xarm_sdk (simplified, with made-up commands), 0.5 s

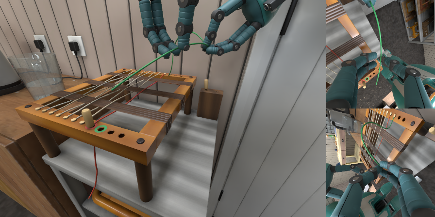R 542 -13 249, -16 73 -66, 32 -60 -74, 0, tips 0 -5 147, 12 6 147, -12 5 148. L 439 50 257, -20 -36 -91, -63 -67 40, 15, tips 0 17 145, 12 -16 146, -12 -16 146. Base. Head 12 30. Camera 194 19 279, 85 18 -50, 21 -98 0
right.set_servo_cartesian([542.5, -12.7, 249.2, -132.0, -7.7, 19.4])
right.set_gripper_position(0)
right.move_thumb(0.0, -5.0, 146.6)
right.move_index(11.5, 5.6, 147.3)
right.move_middle(-11.5, 5.4, 147.7)
left.set_servo_cartesian([439.0, 49.8, 257.4, 156.2, -5.6, -40.7])
left.set_gripper_position(104)
left.move_thumb(0.0, 16.7, 145.3)
left.move_index(11.5, -15.7, 146.4)
left.move_middle(-11.5, -16.1, 146.3)
base.move(0.0, 0.0, 0.0)
head.move(12.0, 30.0)

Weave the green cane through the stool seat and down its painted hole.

right.set_servo_cartesian([542.3, -12.7, 248.7, -132.0, -7.7, 19.4])
right.move_thumb(0.0, 1.2, 143.9)
right.move_index(11.5, 1.9, 145.6)
right.move_middle(-11.5, 0.0, 145.2)
left.set_servo_cartesian([438.8, 49.5, 256.9, 156.1, -5.6, -40.5])
left.set_gripper_position(37)
left.move_thumb(0.0, 11.7, 145.3)
left.move_index(11.5, -10.7, 146.4)
left.move_middle(-11.5, -12.1, 146.3)
